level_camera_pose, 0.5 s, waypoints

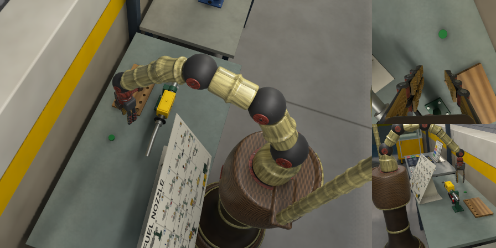R -146 1376 734, 1 100 0, -69 1 72, 46. Base. Camera 1556, 8 89 45, 100 -9 0
R464844434501600500431501572046 B500500500

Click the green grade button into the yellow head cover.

R441876424500600500440500580046
